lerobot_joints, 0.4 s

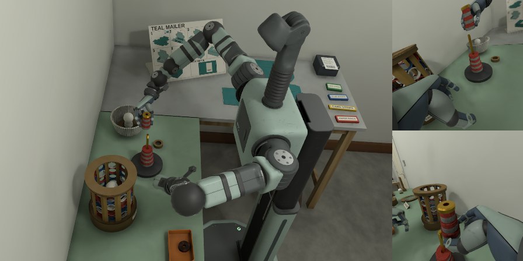R joints 116 75 29 106 1 -26 -49, 445 -243 219, -19 74 -64, 97 26 1, 20, tips 12 16 105, 13 61 105, 5 37 53, -8 36 47. L joints 96 24 36 120 -6 29 -45, 369 -9 118, -23 -39 -89, -87 50 1, 38, tips 13 -5 104, 13 -74 106, 5 -36 62, -8 -34 55. Torso joints 828. Base. Camera 495 928 1368, -16 -69 -70, -99 11 11
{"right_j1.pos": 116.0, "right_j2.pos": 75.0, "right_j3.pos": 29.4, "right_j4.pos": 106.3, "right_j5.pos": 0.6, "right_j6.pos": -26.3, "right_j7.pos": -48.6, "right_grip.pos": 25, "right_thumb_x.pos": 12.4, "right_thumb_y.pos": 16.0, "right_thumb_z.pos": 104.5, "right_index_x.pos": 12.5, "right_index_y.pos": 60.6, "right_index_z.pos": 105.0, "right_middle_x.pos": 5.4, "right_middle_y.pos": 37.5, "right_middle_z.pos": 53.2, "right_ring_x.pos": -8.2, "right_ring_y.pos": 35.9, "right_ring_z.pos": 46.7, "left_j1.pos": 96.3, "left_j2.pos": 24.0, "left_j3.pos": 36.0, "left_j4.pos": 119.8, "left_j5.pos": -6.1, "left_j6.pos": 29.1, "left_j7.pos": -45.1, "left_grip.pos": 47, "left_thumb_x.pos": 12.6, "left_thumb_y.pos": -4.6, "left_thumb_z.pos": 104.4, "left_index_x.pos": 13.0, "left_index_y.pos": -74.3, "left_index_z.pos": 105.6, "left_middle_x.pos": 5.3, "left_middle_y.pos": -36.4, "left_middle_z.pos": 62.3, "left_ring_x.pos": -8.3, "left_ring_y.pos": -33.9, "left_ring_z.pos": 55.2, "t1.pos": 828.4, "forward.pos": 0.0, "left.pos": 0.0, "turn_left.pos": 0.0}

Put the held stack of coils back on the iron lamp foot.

{"right_j1.pos": 115.2, "right_j2.pos": 74.2, "right_j3.pos": 29.6, "right_j4.pos": 107.6, "right_j5.pos": -0.3, "right_j6.pos": -24.5, "right_j7.pos": -48.2, "right_grip.pos": 7, "right_thumb_x.pos": 14.1, "right_thumb_y.pos": 30.9, "right_thumb_z.pos": 101.5, "right_index_x.pos": 14.2, "right_index_y.pos": 47.6, "right_index_z.pos": 102.0, "right_middle_x.pos": 5.4, "right_middle_y.pos": 37.6, "right_middle_z.pos": 53.2, "right_ring_x.pos": -8.2, "right_ring_y.pos": 35.9, "right_ring_z.pos": 46.6, "left_j1.pos": 96.3, "left_j2.pos": 24.0, "left_j3.pos": 36.0, "left_j4.pos": 119.8, "left_j5.pos": -6.1, "left_j6.pos": 29.1, "left_j7.pos": -45.1, "left_grip.pos": 48, "left_thumb_x.pos": 12.5, "left_thumb_y.pos": -4.9, "left_thumb_z.pos": 104.4, "left_index_x.pos": 13.1, "left_index_y.pos": -74.1, "left_index_z.pos": 105.5, "left_middle_x.pos": 5.3, "left_middle_y.pos": -36.3, "left_middle_z.pos": 61.6, "left_ring_x.pos": -8.3, "left_ring_y.pos": -33.7, "left_ring_z.pos": 55.1, "t1.pos": 828.4, "forward.pos": 0.1, "left.pos": 0.0, "turn_left.pos": 0.0}
